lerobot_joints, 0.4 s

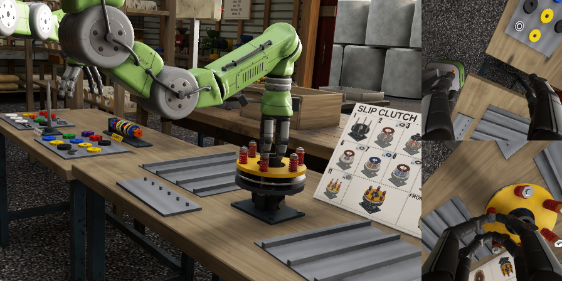R joints 22 3 40 72 114 154 59, 495 -362 988, 0 0 -100, 83 55 0, 10, tips 17 -13 145, 18 13 146, -18 5 145, -18 -4 145. L joints 22 37 37 27 135 127 -62, 622 416 1036, 1 0 -100, 100 9 1, 126, tips 19 74 147, 18 -74 147, -18 -74 146, -18 74 147. Torso joints 820. Base. Camera -482 -799 1250, 83 52 -22, 54 -84 6
{"right_j1.pos": 21.7, "right_j2.pos": 3.5, "right_j3.pos": 40.2, "right_j4.pos": 71.8, "right_j5.pos": 114.3, "right_j6.pos": 154.5, "right_j7.pos": 59.0, "right_grip.pos": 8, "right_thumb_x.pos": 16.9, "right_thumb_y.pos": -13.1, "right_thumb_z.pos": 145.4, "right_index_x.pos": 18.4, "right_index_y.pos": 13.2, "right_index_z.pos": 146.2, "right_middle_x.pos": -18.4, "right_middle_y.pos": 5.0, "right_middle_z.pos": 144.6, "right_ring_x.pos": -18.4, "right_ring_y.pos": -4.0, "right_ring_z.pos": 144.7, "left_j1.pos": 22.1, "left_j2.pos": 37.4, "left_j3.pos": 37.1, "left_j4.pos": 27.3, "left_j5.pos": 135.4, "left_j6.pos": 126.5, "left_j7.pos": -61.8, "left_grip.pos": 100, "left_thumb_x.pos": 18.5, "left_thumb_y.pos": 73.6, "left_thumb_z.pos": 146.8, "left_index_x.pos": 18.4, "left_index_y.pos": -74.1, "left_index_z.pos": 146.8, "left_middle_x.pos": -18.4, "left_middle_y.pos": -74.4, "left_middle_z.pos": 146.4, "left_ring_x.pos": -18.4, "left_ring_y.pos": 74.1, "left_ring_z.pos": 146.7, "t1.pos": 820.2, "forward.pos": 0.0, "left.pos": 0.0, "turn_left.pos": 0.0}

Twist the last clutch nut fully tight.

{"right_j1.pos": 21.8, "right_j2.pos": 3.4, "right_j3.pos": 39.7, "right_j4.pos": 72.9, "right_j5.pos": 113.1, "right_j6.pos": 155.8, "right_j7.pos": 63.7, "right_grip.pos": 0, "right_thumb_x.pos": 18.3, "right_thumb_y.pos": 17.4, "right_thumb_z.pos": 126.0, "right_index_x.pos": 16.4, "right_index_y.pos": -30.8, "right_index_z.pos": 114.2, "right_middle_x.pos": -18.4, "right_middle_y.pos": -34.5, "right_middle_z.pos": 112.6, "right_ring_x.pos": -18.4, "right_ring_y.pos": 35.4, "right_ring_z.pos": 111.7, "left_j1.pos": 22.2, "left_j2.pos": 37.3, "left_j3.pos": 37.2, "left_j4.pos": 27.3, "left_j5.pos": 135.4, "left_j6.pos": 126.5, "left_j7.pos": -61.9, "left_grip.pos": 100, "left_thumb_x.pos": 18.3, "left_thumb_y.pos": 72.8, "left_thumb_z.pos": 147.6, "left_index_x.pos": 18.4, "left_index_y.pos": -73.4, "left_index_z.pos": 147.0, "left_middle_x.pos": -18.4, "left_middle_y.pos": -74.5, "left_middle_z.pos": 146.3, "left_ring_x.pos": -18.4, "left_ring_y.pos": 74.6, "left_ring_z.pos": 146.2, "t1.pos": 820.2, "forward.pos": -0.1, "left.pos": -0.1, "turn_left.pos": 0.0}
